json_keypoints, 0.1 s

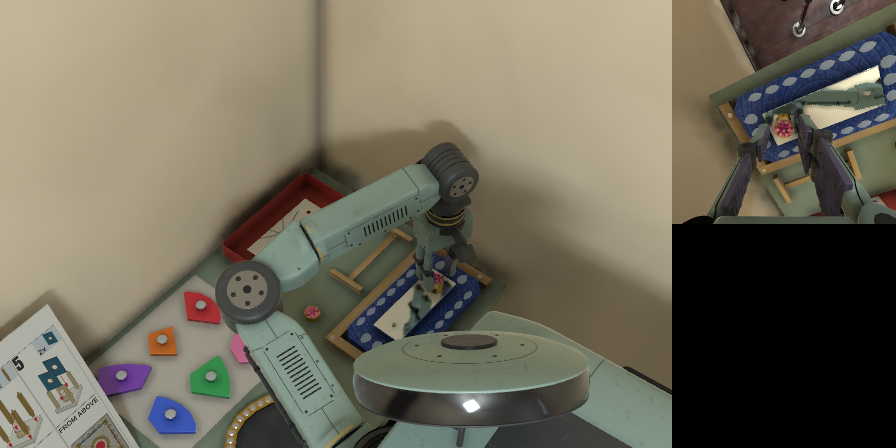R 427 -440 65, 0 0 -100, 48 88 0, 36. Base. Camera -103 618 1559, 37 -53 -76, -81 -58 1
{"arm": {"points": [427.4, -439.6, 185.2, 413.8, -464.3, 65.2, 440.5, -415.3, 65.1]}, "base": [0.0, 0.0, 0.000]}

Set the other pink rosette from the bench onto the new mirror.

{"arm": {"points": [440.3, -424.9, 200.0, 433.9, -454.4, 79.9, 446.4, -394.8, 80.0]}, "base": [-0.1, -0.1, 0.000]}
